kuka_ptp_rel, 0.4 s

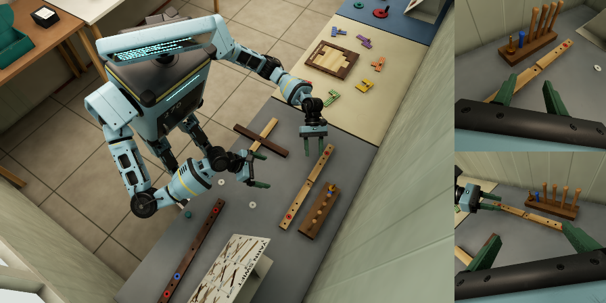R joints 70 25 -57 112 -143 64 27, 538 12 222, 59 57 -57, 70 -71 0, 110. L joints 50 43 -29 86 -100 49 -37, 614 273 109, 58 -59 -56, -71 -70 0, 48. Torso joints 469. Base. Camera 797 -432 1240, -36 35 -86, 74 67 -4

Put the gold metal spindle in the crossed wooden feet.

R: PTP_REL {A1 -0.01, A2 0.01, A3 0.00, A4 0.06, A5 -0.02, A6 0.03, A7 0.03}
L: PTP_REL {A1 -0.03, A2 0.03, A3 0.01, A4 0.08, A5 -0.01, A6 -0.01, A7 0.04}
SET_base({forward 59.5, left 43.3, turn_left -4.74})
